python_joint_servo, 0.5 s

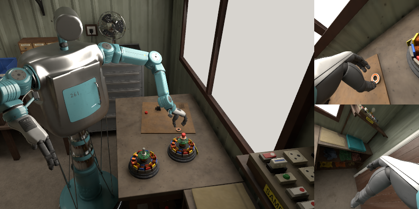R joints 59 65 -20 115 69 -99 31, 451 -375 437, 0 0 -100, 100 0 0, 96, tips 15 -12 123, 21 106 124, 4 106 125. L joints 68 61 -105 92 33 -67 120, 444 460 59, -1 0 -100, -49 -87 0, 41, tips 15 -19 124, 24 -75 126, 6 -75 125. Torso joints 408. Base. Camera 1038 -567 960, -51 67 -54, 79 62 2
right.servo_j([1.028, 1.141, -0.355, 2.003, 1.198, -1.734, 0.546])
right.gripper.move(0.096)
right.move_thumb(0.015, -0.012, 0.123)
right.move_index(0.021, 0.106, 0.124)
right.move_middle(0.004, 0.106, 0.125)
left.servo_j([1.185, 1.063, -1.841, 1.606, 0.578, -1.164, 2.094])
left.gripper.move(0.041)
left.move_thumb(0.015, -0.019, 0.124)
left.move_index(0.024, -0.075, 0.126)
left.move_middle(0.006, -0.075, 0.125)
torso.move(0.408)
base.move(0.000, 0.000, 0.000)

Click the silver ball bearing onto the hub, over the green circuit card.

right.servo_j([1.028, 1.142, -0.354, 2.004, 1.199, -1.734, 0.546])
left.servo_j([1.118, 1.011, -1.839, 1.520, 0.540, -1.105, 2.137])
